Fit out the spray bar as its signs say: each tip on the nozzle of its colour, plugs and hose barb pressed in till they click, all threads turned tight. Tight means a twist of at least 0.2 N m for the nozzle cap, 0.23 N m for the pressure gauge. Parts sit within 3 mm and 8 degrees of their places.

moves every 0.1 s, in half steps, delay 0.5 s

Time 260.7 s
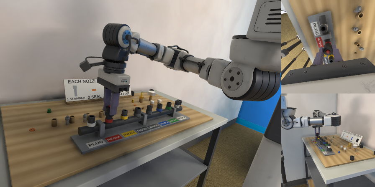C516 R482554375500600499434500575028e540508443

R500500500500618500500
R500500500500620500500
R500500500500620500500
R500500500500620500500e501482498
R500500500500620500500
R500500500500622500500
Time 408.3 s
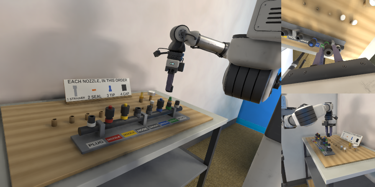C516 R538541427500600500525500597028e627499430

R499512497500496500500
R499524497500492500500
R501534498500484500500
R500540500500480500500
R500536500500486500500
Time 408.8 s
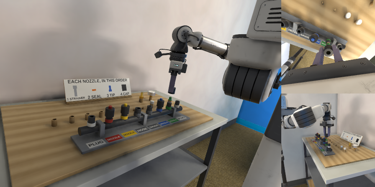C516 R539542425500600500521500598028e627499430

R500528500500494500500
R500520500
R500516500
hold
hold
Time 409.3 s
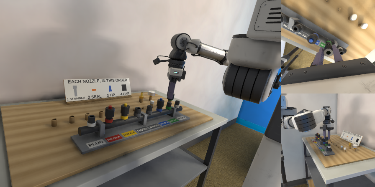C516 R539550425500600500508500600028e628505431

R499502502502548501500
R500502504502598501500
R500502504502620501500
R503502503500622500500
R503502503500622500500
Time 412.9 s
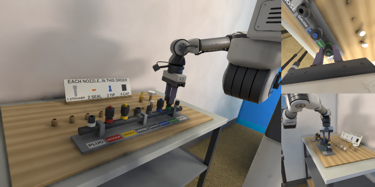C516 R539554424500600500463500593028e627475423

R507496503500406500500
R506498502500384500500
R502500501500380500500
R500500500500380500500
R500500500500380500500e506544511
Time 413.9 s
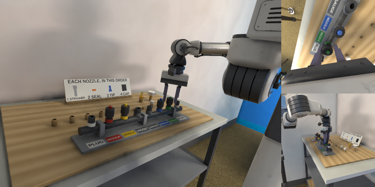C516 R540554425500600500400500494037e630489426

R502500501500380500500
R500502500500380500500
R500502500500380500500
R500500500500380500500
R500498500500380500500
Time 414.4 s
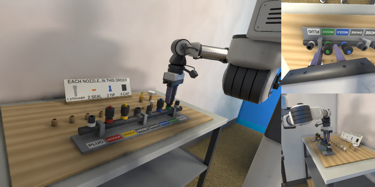C516 R540554425500600500461500408037e630498428

R500500500500380500500
R500502500500380500500e498496499
R500500500501380498500
R500500500501380498500
R500500500500380500500e495516502
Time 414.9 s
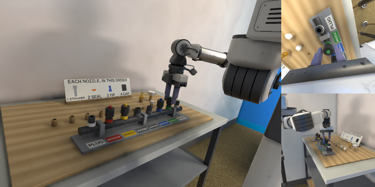C516 R540554425500600500566500425037e629506429

R500500500500390500484e506484496
R500500500500430500500
Re501486498
hold
R500500500500500500500
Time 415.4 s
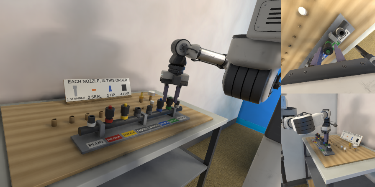C516 R540554425500600500596500526037e629508430

hold
R500500500500500500493
R500500500500500500504
hold
hold
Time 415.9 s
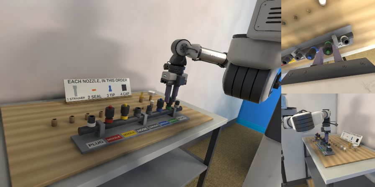C516 R540554425500600500584500555028e629505429

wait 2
R500500500500550500500
R500500500500600500500
R500500500500618500500
R500500500499618502500
R500500500499620502500
R500500500500620500500
R500500500502620501500
R500500500502620501500
R500500500502620501500
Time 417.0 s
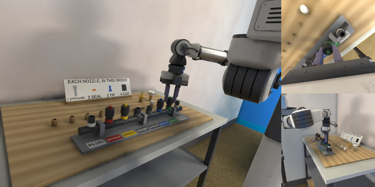C516 R540554425500600500599500489028e630499428

R500500500502620501500
R500500500502620501500
R500500500502620501500
R500500500503620499500e497470492
R500500500503620499500e497500501
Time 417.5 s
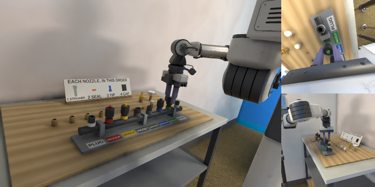C516 R540554425500600499534499406028e630489426

R500500500503620499500
R500500500503620499500e497496501
R500500500501620498500e498502504
R500500500501620498500e496488500
R500500500501620498500e497500503
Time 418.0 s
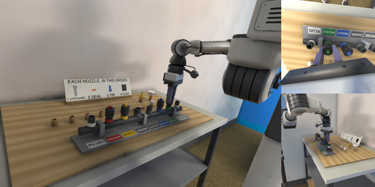C516 R540554425500600499430499428028e630483424

R500500500501620498500e495498502
R499500497501620498500
R499500497501612498510
R498500499501570498500
R500500500499526497500
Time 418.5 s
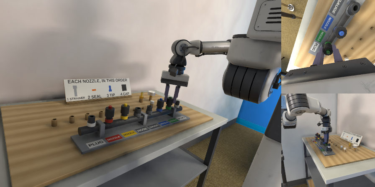C516 R540554425499600500405499531028e630482424

hold
hold
hold
hold
hold
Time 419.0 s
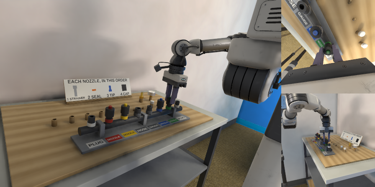C516 R540554425499600500463500593030e628476422

R500500500500450500500e508526508
R500500500500400500500
R500500500500382500500
R500500500500380500500
R500500500500380500500
R500500500500380500500
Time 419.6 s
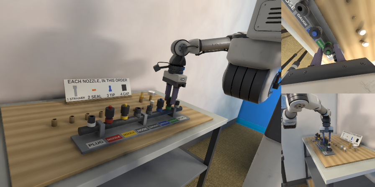C516 R540554425501600500459500591038e628478423

R500500500500380500500
R500500500500380500500e503540510
R500500500500380500500
R500502500500380500500
R500500500500380500500
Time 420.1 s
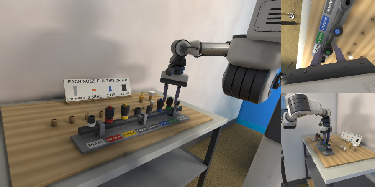C516 R540554425500600500400500505038e630488426

R500500500500380500500
R500500500501380498500
R500500500501380498500e494534508
R498500499498380499500
R500500500498380499500
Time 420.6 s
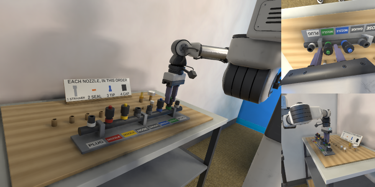C516 R540554425500600500451500413038e630498428

R500500500500380500500
R500500500500380500500e500502500
R500500500500382500500e503484497
R500500500500382500500
R500500500500380500500
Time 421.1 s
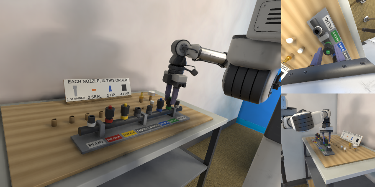C516 R540554425500600500557500418038e629506430

R500500500500388500483e497508501
R500500500501428498500
hold
R500500500500496500500
hold
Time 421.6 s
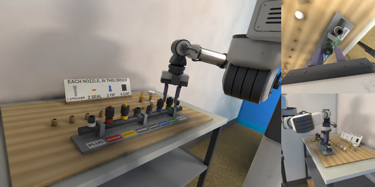C516 R540554425500600500599500515038e629508430

hold
hold
hold
R500500500499550502500
R500502500499600502500
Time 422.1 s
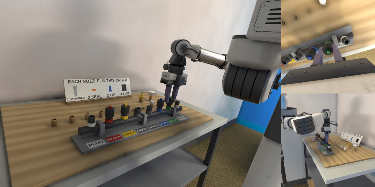C516 R540554425500600500584500555029e629508430

R500502500499618502500
R500502500499620502500
R500502500501620503500
R498502499502620501500
R498502499502620501500
R500502500502620501500
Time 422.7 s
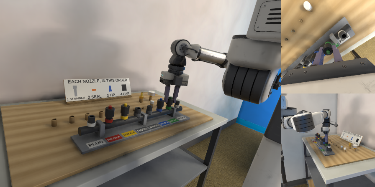C516 R540554425500600500599500511028e629505430

R500502500502620501500
R500502500502620501500
R500502500502620501500
R500502500503620499500
R498502499503620499500
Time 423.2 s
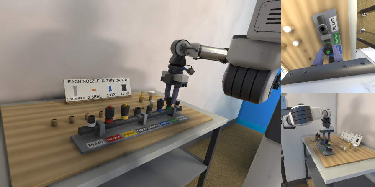C516 R540554425500600499554499416028e630497428

R498502499503620499500
R500502500503620499500e494468493
R500502500503620499500e497500503
R500502500501620498500
R500502500501620498500e495498502
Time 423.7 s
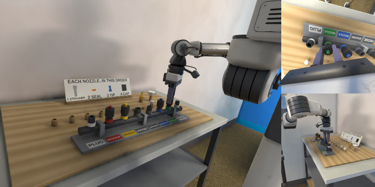C516 R540554425500600499438499421028e630485425

R500502500501620498500e494504504
R500502500501618498500
R500502500501620498500e491472496
R500502500501612498510e496500505
R500502500499570497509
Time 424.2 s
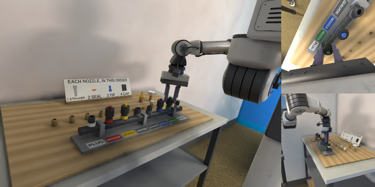C516 R540554425499600500402499521028e630481423

R500502500499526497500
hold
R500500500500500500500
hold
hold
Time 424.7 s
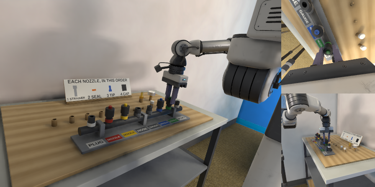C516 R540554425499600500461500592030e629480423

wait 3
R500500500500450500500e504522506
R500500500500400500500
R498500499500382500500
R500500500500380500500
R500500500500380500500e500542511
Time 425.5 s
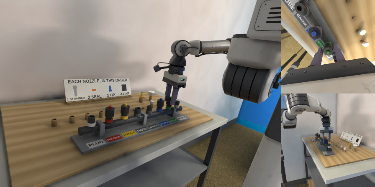C516 R540555425500600500463500593037e629480424

R500500500500380500500
R500500500500380500500
R500500500500380500500
R500500500500380500500
R500500500500380500500
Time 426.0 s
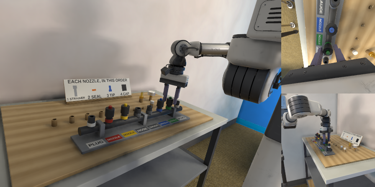C516 R540555425500600500407500538037e630488426

R500500500501380498500e496534509
R500500500500380500500
R500500500500380500500
R500500500500380500500
R500500500500380500500
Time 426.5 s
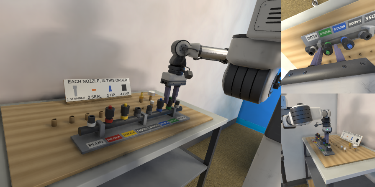C516 R540555425500600500433500426037e630499428

R500500500500380500500
R500500500500380500500e501490498
R500500500501380498500
R500500500501380498500
R500500500500380500500
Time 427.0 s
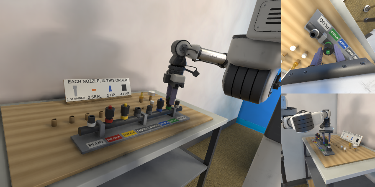C516 R540555425500600500538500407037e629507430

R500500500498380499500e503490499
R500500500498388499484e503476497
R500500500500430500500
hold
R500500500500496500500
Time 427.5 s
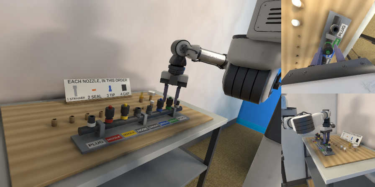C516 R540555425500600500600500493037e629509430

hold
hold
hold
hold
R500500500500550500500
